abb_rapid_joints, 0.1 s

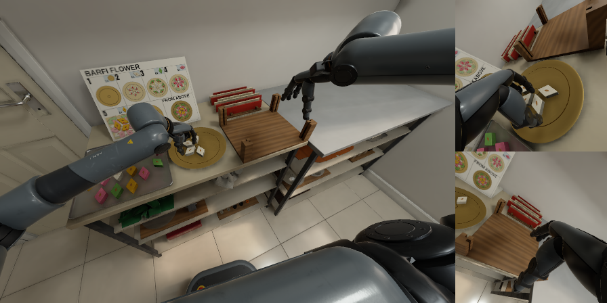R joints 24 134 -18 131 106 -41 39, 498 -347 229, 0 0 -100, 100 0 0, 96, tips 17 -13 122, 29 106 123, 6 107 125, -18 107 121. L joints 53 50 -55 115 51 -66 36, 574 29 61, 0 0 -100, -80 60 0, 33, tips 17 -13 124, 27 -80 125, 6 -44 72, -13 -40 65. Torso joints 584. Camera 127 -21 497, 65 -17 -74, -25 -97 0
T_ROB_R: MoveAbsJ [24.4,134.0,-18.2,131.0,106.5,-40.7,38.8], vmax, fine, tool0;
T_ROB_R: g_MoveTo 96.0;
T_ROB_R: Set_thumb [16.8,-12.7,121.9];
T_ROB_R: Set_index [29.1,106.0,123.5];
T_ROB_R: Set_middle [5.6,107.0,124.6];
T_ROB_R: Set_ring [-18.0,106.8,121.1];
T_ROB_L: MoveAbsJ [53.2,50.1,-55.1,115.3,51.5,-65.7,35.9], vmax, fine, tool0;
T_ROB_L: g_MoveTo 32.6;
T_ROB_L: Set_thumb [16.7,-12.7,123.6];
T_ROB_L: Set_index [26.5,-79.5,125.2];
T_ROB_L: Set_middle [5.6,-44.0,72.2];
T_ROB_L: Set_ring [-13.1,-40.2,65.0];
Set_torso [584.3];

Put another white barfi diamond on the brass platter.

T_ROB_R: MoveAbsJ [24.4,134.0,-18.3,131.0,106.4,-40.6,38.7], vmax, fine, tool0;
T_ROB_L: MoveAbsJ [48.7,58.6,-50.9,119.4,56.7,-63.2,30.7], vmax, fine, tool0;
T_ROB_L: g_MoveTo 32.9;
T_ROB_L: Set_thumb [16.4,-11.8,123.5];
T_ROB_L: Set_index [26.4,-79.8,125.2];
T_ROB_L: Set_middle [5.6,-43.7,73.9];
T_ROB_L: Set_ring [-13.2,-40.5,66.2];
